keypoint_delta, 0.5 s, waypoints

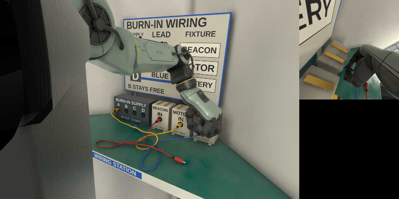R 172 287 559, -7 99 13, 78 13 -61, 0, tips 24 43 129, 25 65 131, 8 54 76, -14 52 67. Base. Camera 327, 1 28 96, 100 -2 0

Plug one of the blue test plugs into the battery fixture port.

R506498510501501500501501500t502513493i502488493m500501499r500501500 B500500500
